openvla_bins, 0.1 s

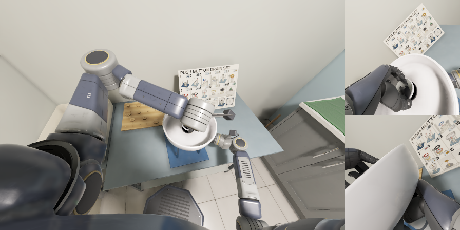R 79 98 587, -97 25 -2, -21 -77 61, 15, tips 15 27 124, 15 68 125, 7 46 63, -10 43 56, -22 42 51. L 74 39 511, 1 62 79, 2 79 -62, 57, tips 15 -12 125, 23 -83 125, 6 -84 125, -10 -40 65, -22 -39 59. Base. Head 13 52. Camera 661, 0 -62 -79

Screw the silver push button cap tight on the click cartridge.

128 128 128 128 128 128 1 126 128 128 128 128 128 128 128 128 128 128 128 128 128 128 128 128 128 128 128 128 140 128 126 128 128 128 128 128 127 128 128 128 128 128 128 128 128 128 128 128 128
